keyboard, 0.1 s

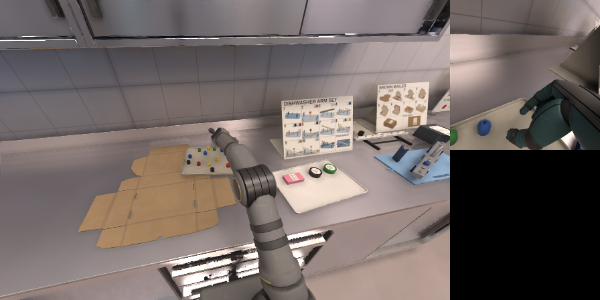R 20 518 698, -25 88 40, 84 -1 54, 16, tips 13 20 104, 13 59 106, 5 37 62. Base. Camera 565, 0 61 80, 100 0 0

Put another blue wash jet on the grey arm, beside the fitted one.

> a1
